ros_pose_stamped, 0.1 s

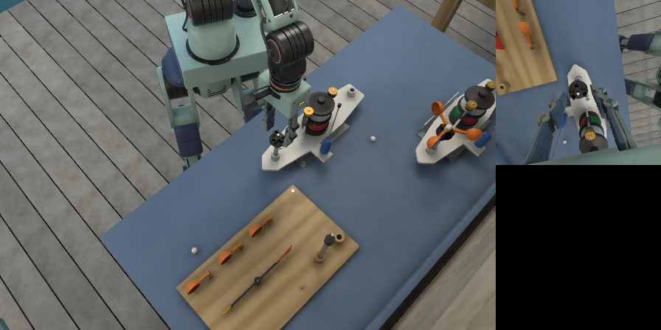R 371 69 182, 1 0 -100, -90 -43 -1, 51. Base. Camera 852 -168 1004, -45 15 -88, 31 95 0
pose: {position: {x: 0.3710, y: 0.0695, z: 0.1823}, orientation: {x: -0.845, y: 0.535, z: -0.004, w: 0.002}}
gripper: {position: 0.0514}
base: {forward: 0.0000, left: 0.0000, turn_left: 0.000}

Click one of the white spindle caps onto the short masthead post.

pose: {position: {x: 0.3711, y: 0.0691, z: 0.2055}, orientation: {x: -0.845, y: 0.535, z: -0.004, w: 0.002}}
